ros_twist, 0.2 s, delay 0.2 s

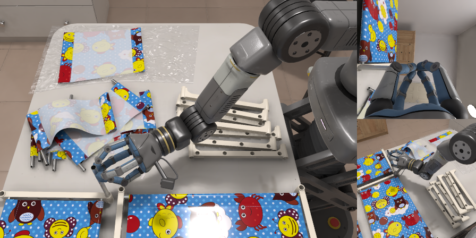R 625 219 160, 87 49 -4, 35 -57 74, 7, tips 0 -9 121, 10 0 121, 0 11 121, -11 0 121. Camera 478 493 735, -2 -58 -82, -100 1 1

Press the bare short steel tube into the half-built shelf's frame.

twist: {linear: {x: 0.002, y: 0.002, z: 0.038}, angular: {x: 0.03, y: -0.11, z: 0.00}}
gripper: {position: 0.000}
thumb: {thumb_x: 0.000, thumb_y: 0.000, thumb_z: 0.000}
index: {index_x: 0.000, index_y: 0.000, index_z: 0.000}
middle: {middle_x: 0.000, middle_y: 0.000, middle_z: 0.000}
ring: {ring_x: 0.000, ring_y: 0.000, ring_z: 0.000}
